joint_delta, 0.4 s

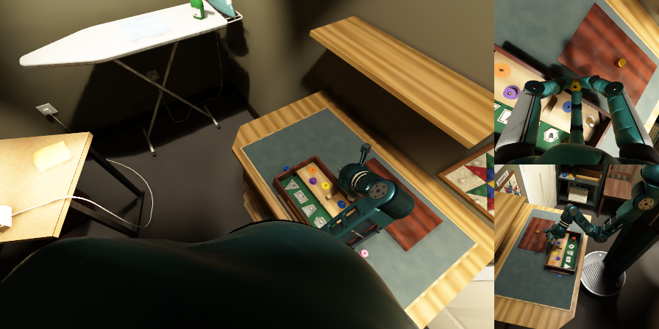R joints 31 15 122 44 -104 99, 498 -158 106, 46 -23 -86, -46 -89 -1, 15, tips 0 -17 152, 12 7 152, -13 8 152. Torso joints 623. Base. Camera 91 29 703, 47 22 -86, 43 -90 0

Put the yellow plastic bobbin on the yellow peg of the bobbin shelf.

R416530509410493819486t500506497i495496498m507493495 B500500500
